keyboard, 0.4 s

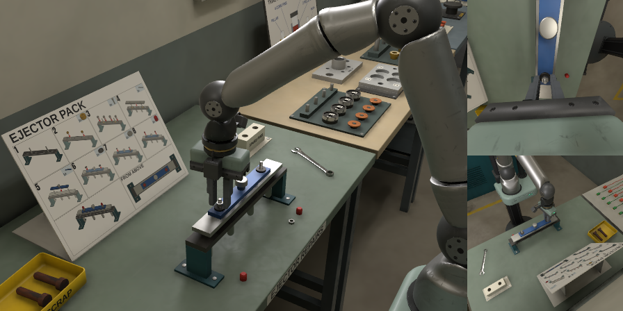R -20 655 942, 0 100 0, 92 0 -38, 20. Camera 795, 1 50 86, 100 -1 0

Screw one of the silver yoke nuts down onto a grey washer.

> q45
